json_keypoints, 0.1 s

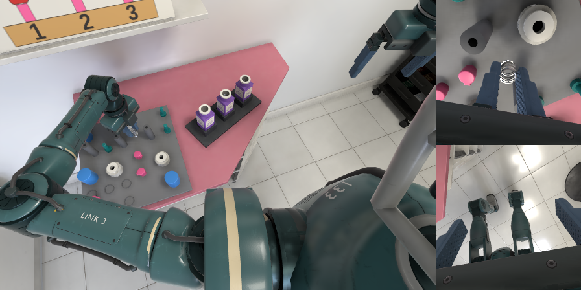R 392 -140 357, 0 0 -100, 0 -100 0, 110. L 424 504 74, 0 0 -100, 89 -46 0, 20. Base. Camera 54 235 705, 44 -2 -90, -4 -100 1
{"right": {"points": [392.2, -139.7, 477.2, 392.2, -74.6, 357.2, 392.2, -204.6, 357.2]}, "left": {"points": [424.0, 503.8, 193.7, 441.7, 494.4, 73.7, 406.2, 512.8, 73.7]}, "base": [0.0, 0.0, 0.000]}

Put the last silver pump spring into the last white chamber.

{"right": {"points": [392.3, -139.7, 477.1, 392.3, -74.7, 357.2, 392.3, -204.7, 357.1]}, "left": {"points": [428.3, 481.9, 239.7, 443.6, 473.6, 119.7, 412.4, 489.7, 119.7]}, "base": [-0.1, 0.1, 0.000]}
